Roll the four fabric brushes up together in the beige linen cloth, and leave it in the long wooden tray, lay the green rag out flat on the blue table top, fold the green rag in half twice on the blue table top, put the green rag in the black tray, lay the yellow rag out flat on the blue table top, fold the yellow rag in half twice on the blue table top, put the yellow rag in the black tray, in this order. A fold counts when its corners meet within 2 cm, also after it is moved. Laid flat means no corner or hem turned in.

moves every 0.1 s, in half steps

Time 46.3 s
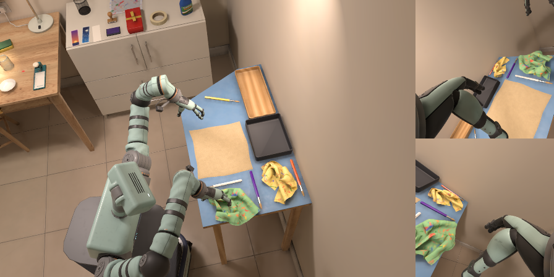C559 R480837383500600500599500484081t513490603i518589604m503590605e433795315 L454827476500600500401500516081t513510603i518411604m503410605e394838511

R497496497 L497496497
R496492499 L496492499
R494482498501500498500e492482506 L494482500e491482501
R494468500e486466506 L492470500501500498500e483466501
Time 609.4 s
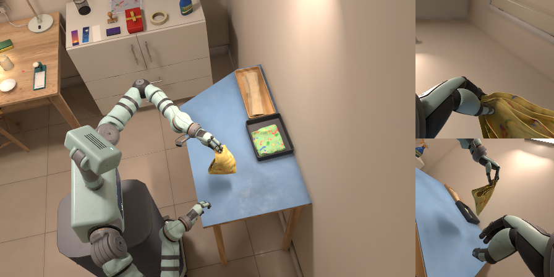C559 R465879391540584537562446557021t513523604i518557605m503556605e427869289 L483840439563565457447576537001t513469606i517454607m504456607e396835523

B530515500
B540520501
B544522501
B542520501
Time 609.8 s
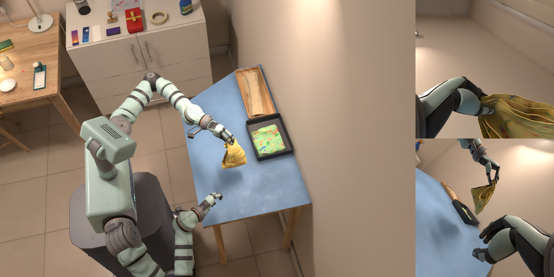C559 R480879403539584537562446557021t513523604i518557605m503556605e441869300 L498840451563565457447576536001t513469606i517454607m504456607e410835534

B534516501
B521510500
hold
hold
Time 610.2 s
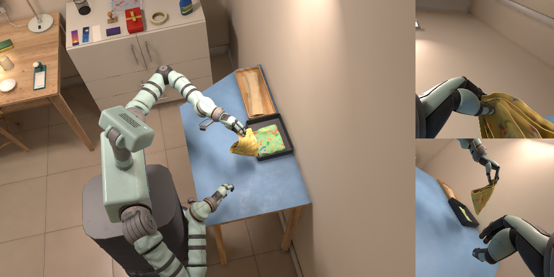C559 R489879410539584537562446557021t513523604i518557605m503556605e450869306 L507841458563565457447576536001t513469606i517454607m504456607e419835541

hold
hold
hold
hold
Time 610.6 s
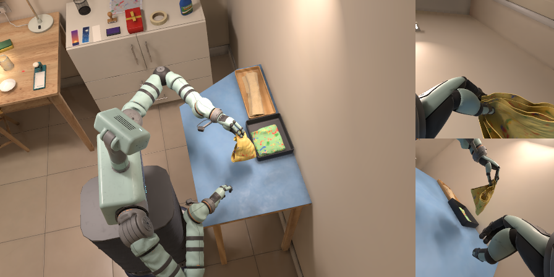C559 R488879408540584537562446557021t513523604i518557605m503556605e450869306 L506840457563564457447576537001t513469606i517454607m504456607e419835541

hold
hold
hold
hold
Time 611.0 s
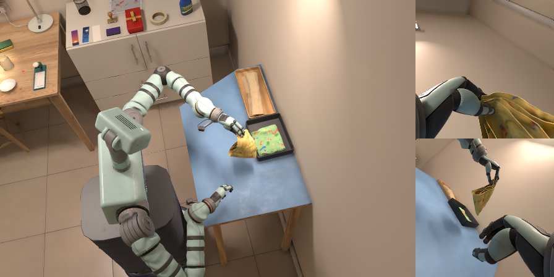C559 R488879409540584537562446557021t513523604i518557605m503556605e450869306 L506840457563564457447576536001t513469606i517454607m504456607e419835541

hold
hold
hold
R503492503 L505496504
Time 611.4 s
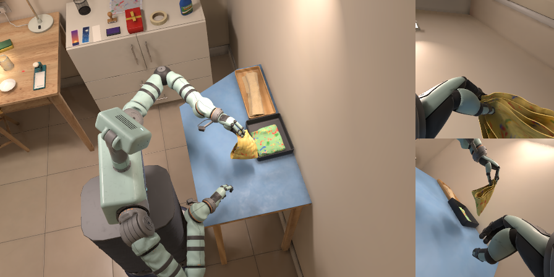C559 R488879409540584537562446557021t513523604i518557605m503556605e450869306 L507840457563565457447576536001t513469606i517454607m504456607e419835541

R513488506499500502500 L512496508
R520486510497500503500 L519498512500502500500
R523484513 L526498517
R527484515497500501500 L529498520
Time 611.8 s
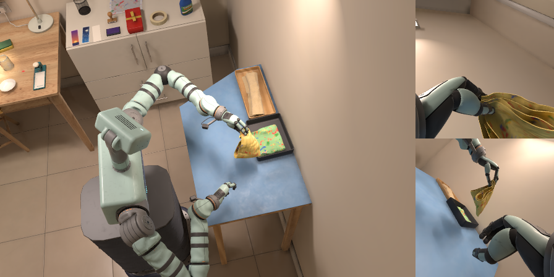C559 R492877411538585536563447558021t513523604i518557605m503556605e455867309 L510840459563565456447576537001t513469606i517454607m504456607e420833540

R527482515497500503500 L528500519
R527482515497500503500 L526500518500502500500
R527482515497502503500 L528500519
R526484517497502503500 L528500519
